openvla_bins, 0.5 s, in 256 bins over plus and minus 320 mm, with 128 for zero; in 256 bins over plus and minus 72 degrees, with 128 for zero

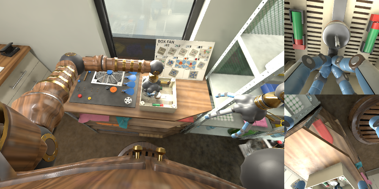R 449 107 636, -14 40 91, -98 8 -18, 195, tips 0 -110 179, 109 0 179, 0 109 179, -109 0 179. L 56 -9 895, -7 49 87, 72 62 -29, 6, tips 0 13 179, 12 0 179, 0 -13 180, -13 0 180. Base. Head 6 60. Camera 820, 0 -50 -87

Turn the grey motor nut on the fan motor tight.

128 128 128 128 128 128 255 128 128 128 128 128 128 128 128 128 128 128 128 128 129 129 122 168 200 4 128 128 128 128 128 128 128 128 128 128 128 128 128 128 128 128 128
